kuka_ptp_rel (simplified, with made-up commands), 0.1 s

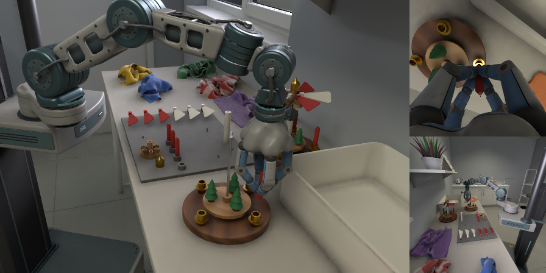R joints 40 -30 53 56 -2 71 66, 692 -199 126, 0 1 -100, 25 -97 -1, 9, tips 0 -12 158, 14 0 157, 0 16 158, -13 0 158. Torso joints 584. Base. Camera 684 -854 563, -16 88 -45, 98 19 3

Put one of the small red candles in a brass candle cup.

PTP_REL {A1 0.24, A2 -0.01, A3 -0.11, A4 0.30, A5 -0.07, A6 -0.24, A7 -0.16}
GRIP(0.0)
SET_thumb({thumb_x 0.0, thumb_y -1.7, thumb_z 0.8})
SET_index({index_x 1.6, index_y 0.0, index_z 0.2})
SET_middle({middle_x -1.0, middle_y 1.9, middle_z 1.0})
SET_ring({ring_x -0.8, ring_y 0.0, ring_z 0.9})
